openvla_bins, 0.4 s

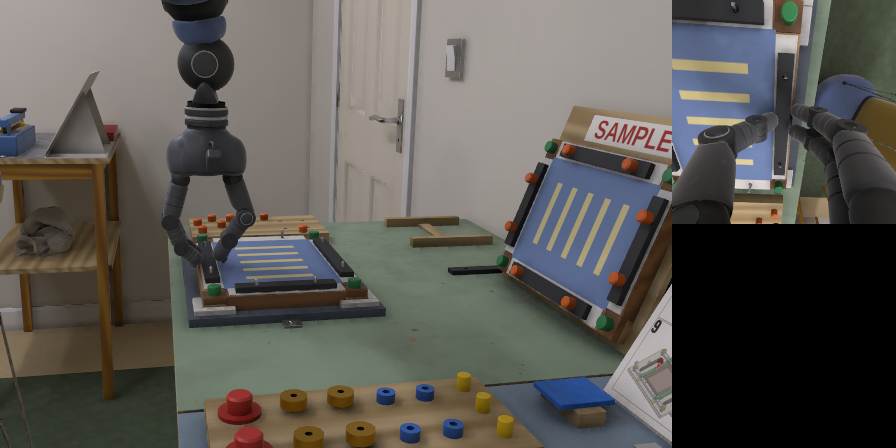R -188 36 1038, -4 97 24, -97 2 -23, 15, tips 0 -19 176, 15 18 178, -15 18 178. Base. Camera 339, 3 -97 -23

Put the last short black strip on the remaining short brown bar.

170 109 133 126 168 137 25 128 128 128 128 128 128 128 128 128 128 128 128
